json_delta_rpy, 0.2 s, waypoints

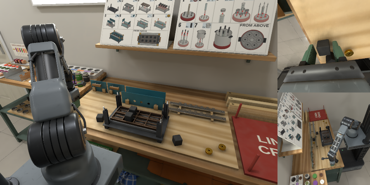R 418 343 43, 0 0 -100, -4 -100 0, 50. Base. Camera -120 -298 560, 79 32 -52, 36 -93 -3

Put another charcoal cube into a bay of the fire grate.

{"arm": {"position": {"x": -0.5, "y": -0.3, "z": -6.0}, "rotation": {"roll": 0.0, "pitch": 0.1, "yaw": 0.2}}}
